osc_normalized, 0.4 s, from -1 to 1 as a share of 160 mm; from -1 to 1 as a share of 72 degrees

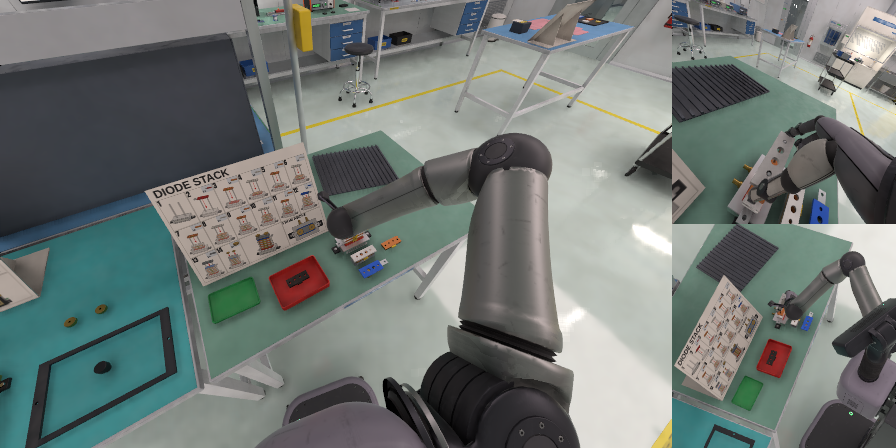R 528 -213 124, 46 9 -88, 19 -98 0, 55, tips 14 -6 104, 13 85 105, 6 37 53, -9 36 47. Base. Head -18 52. Camera 122 -25 674, 58 -19 -79, -31 -95 0

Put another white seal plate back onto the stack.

[-0.006, 0.015, -0.027, 0.000, 0.000, 0.000, 0.01, 0.000, 0.000, 0.000, 0.000, 0.000, 0.000, 0.000, 0.000, 0.000, 0.000, 0.000, 0.000, 0.000, 0.000, 0.000, 0.000, 0.000]
